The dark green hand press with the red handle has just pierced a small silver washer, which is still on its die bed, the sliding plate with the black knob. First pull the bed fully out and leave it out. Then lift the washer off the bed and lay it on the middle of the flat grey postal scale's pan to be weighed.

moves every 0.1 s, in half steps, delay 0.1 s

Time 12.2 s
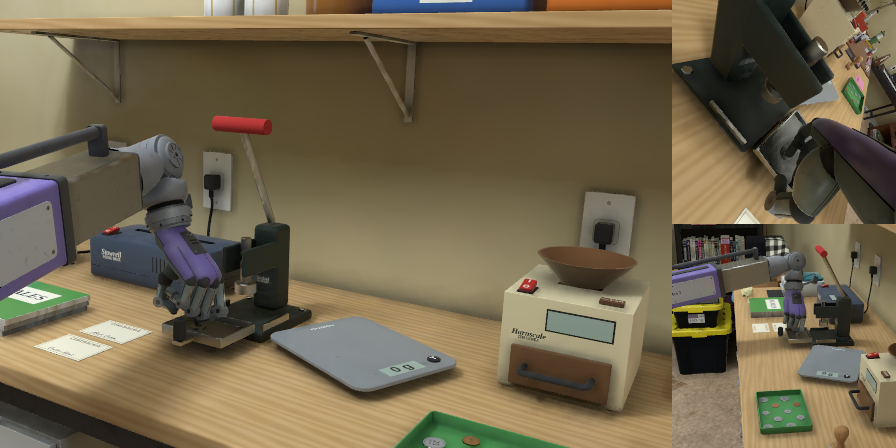C512 R450587489471596496590525464011t517526604i518568604m506536587r492531578l482532570e431534474

R526500489
R528500488i499503502
R526500489
R523500491i499504502
R515496494
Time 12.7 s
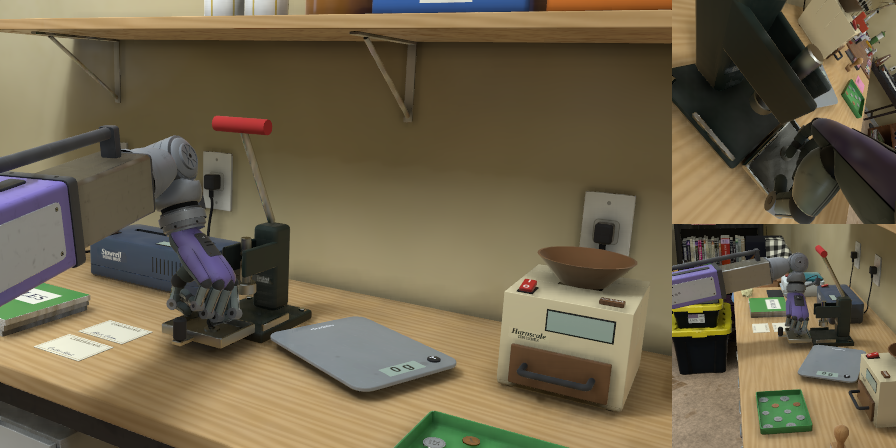C512 R455587487471596496590525464011t517526604i518568604m507536587r492531578l482532570e436534472

R508490498502500499500i499504502
R505486497502498492500i499504502
R509486495501498483500i499501501
R513492495504498475500i500498499
R518498494505498469500
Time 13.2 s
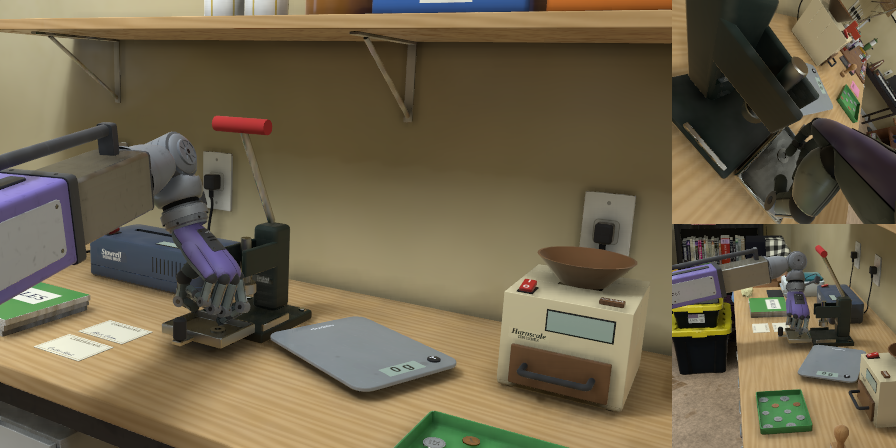C512 R458585487483598497593515465012t517526604i517571606m507536587r492531578l482532570e434533471

R518500492506498466500
R518502492503498470500
R510500494502498480500
hold
hold
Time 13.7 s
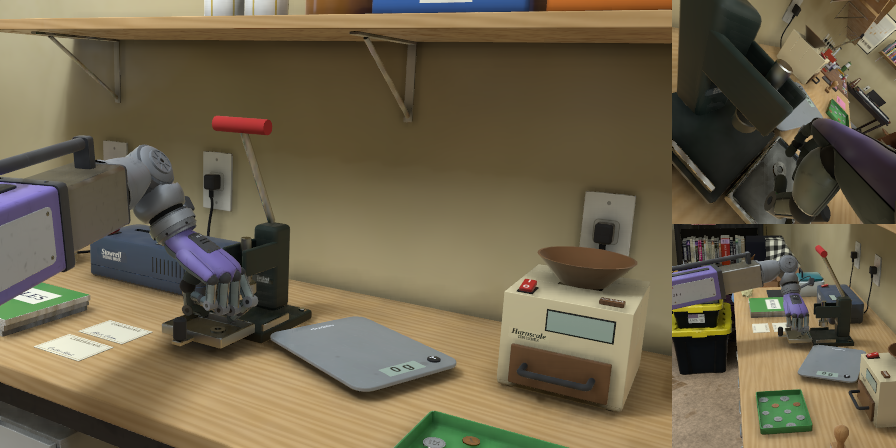C512 R462585486500600500594500467012t517526604i517570605m507536587r492531578l482532570e428537467

hold
R502500499
R501506497
R501512495
R501514495
R501514497
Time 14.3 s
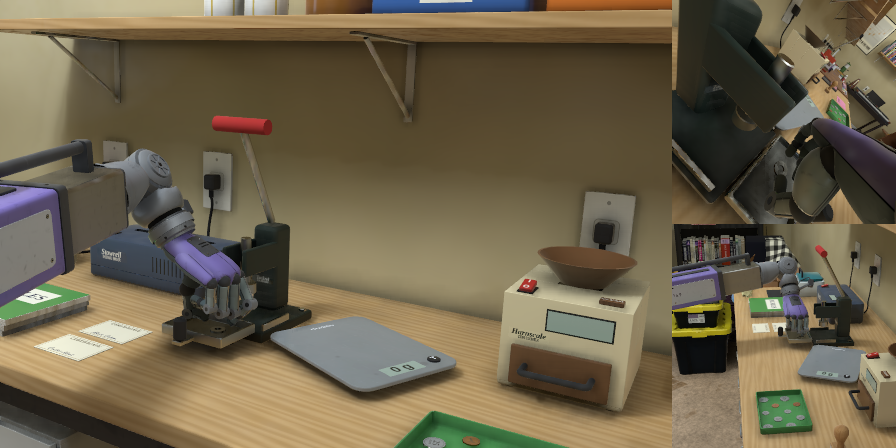C512 R462587486500600500594500467012t517526604i517570605m507536587r492531578l482532570e428539467

R501512497
R501510497
R501508497
hold
R499502498
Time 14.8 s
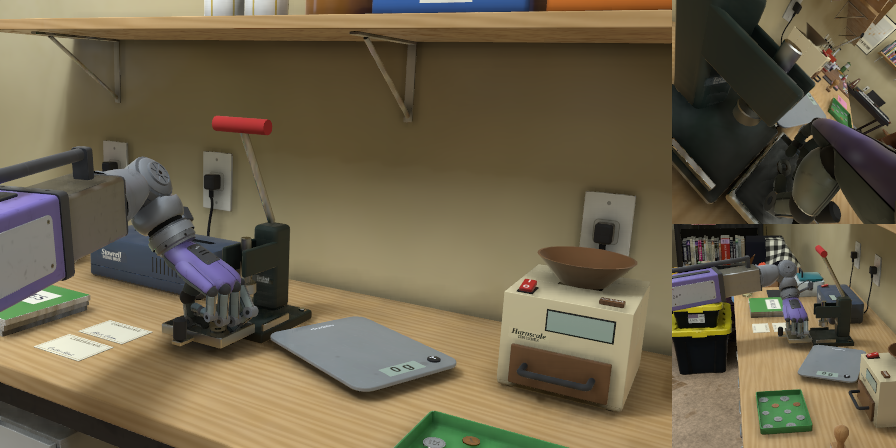C512 R462589485501600500594499467012t517526604i517569604m507536587r492531578l482532570e428541467

hold
Ri500501502
Rt500501500i500500501
Rt500505500i500496501
R500502500
hold
Rt500502500i500496500
Ri500496500
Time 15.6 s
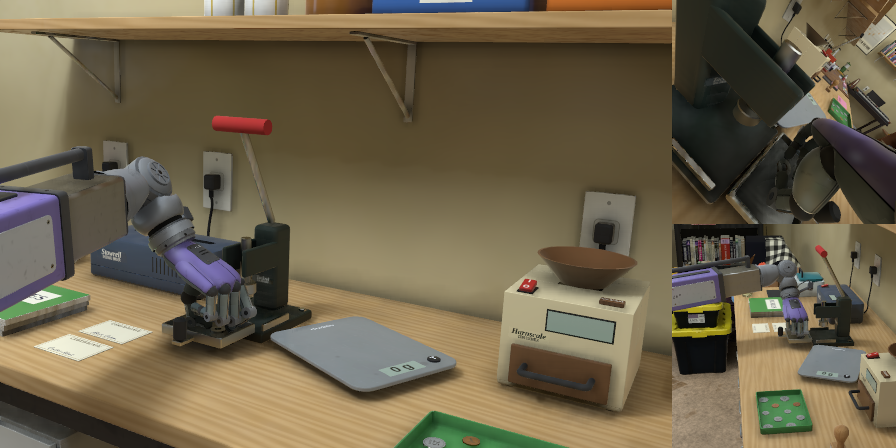C512 R462589485501600500594499467004t517531604i518565604m507536587r492531578l482532570e428541467

R499500498t500502500i500496500
Rt500503500i500496500
Rt500503500i500496500
Rt500499500i500499500
R502502499t501502498i501498499m500499498r500499497l500500499
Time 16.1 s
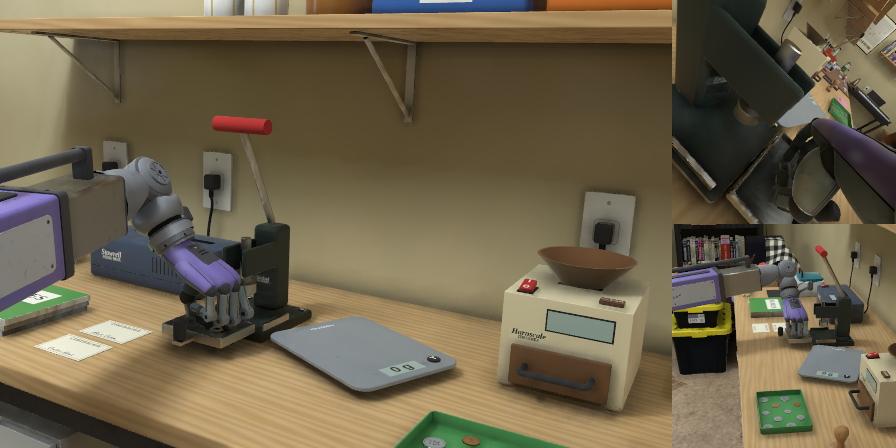C512 R462589485500600500594500467001t517532605i519560604m507536587r492531578l482532570e428541467

Rt501503498i501497498m500498496r500499496l501499496
Rt501505498i501496498m500498496r500499496
Rt500504498m500498496r500499496l502499496
Rm500498496r500499496l502500496
Rm500498496r500499496l501500496
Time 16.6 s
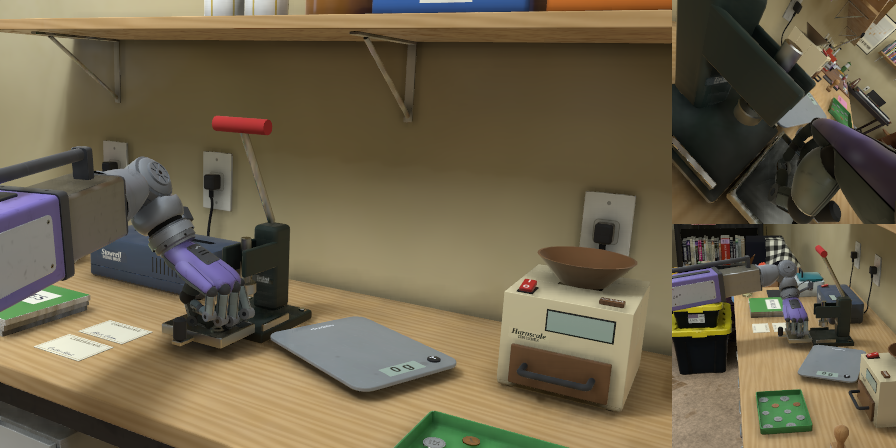C512 R462589486500600500594500467000t518533604i519561604m507533581r492530573l483531565e428541467

Rm500499496r500499496l501500497
Rm500499496r500499496l500500497
Rr500499496
Rm500500497r500500496l500500498
R501498497
R501492497
R501482497m500501498r500500497
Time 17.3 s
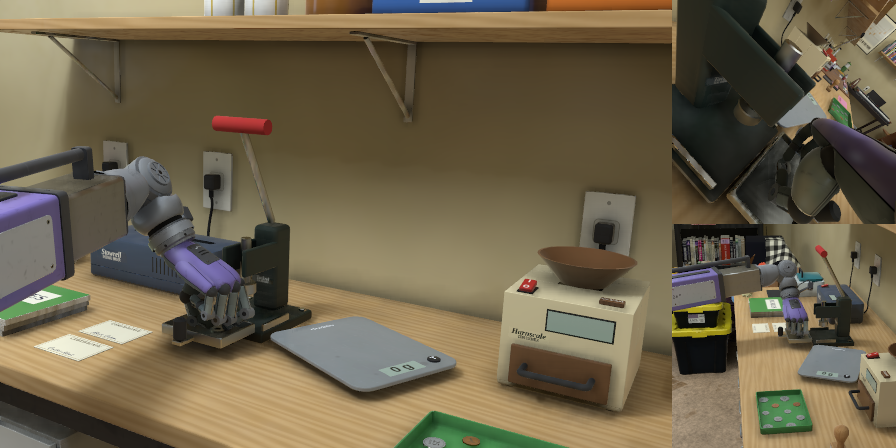C512 R462589485500600500594500467000t518533604i519561604m507532575r492529567l483531559e428540467

R502474499
R502470499
R502468499
R499468498
R499470498
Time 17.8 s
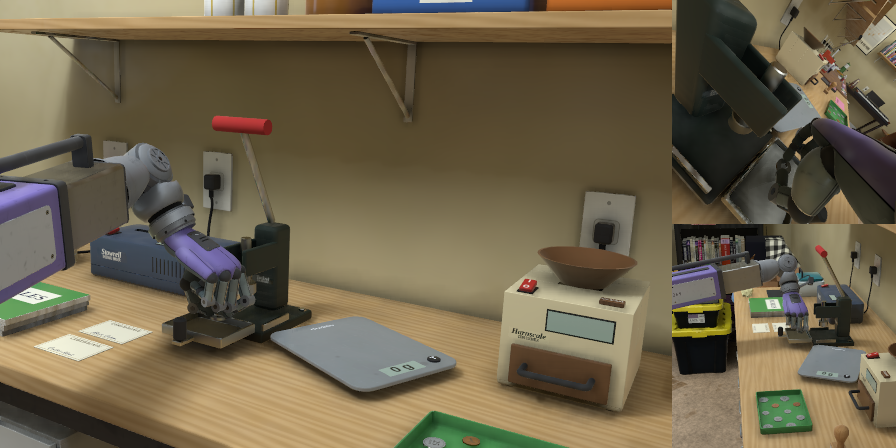C512 R462582486500600500594500467000t518534604i519561604m507533573r492529566l483531558e428535467

R501478497
R502488499
hold
hold
hold
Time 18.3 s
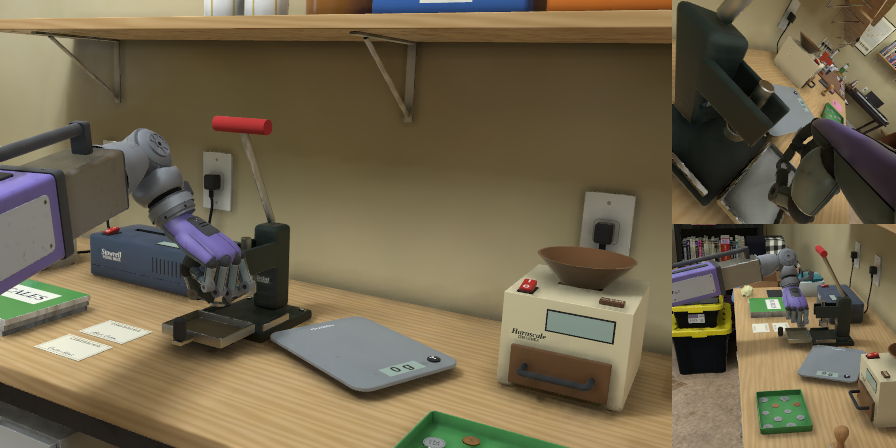C512 R462579486500600500594500467000t518534604i519561604m507533573r492529566l483531558e428533467

R516498495
R534498494500494500500
R559496490500484500500
R574496488500472500500
R588494487502464499500
R594494486502462499500
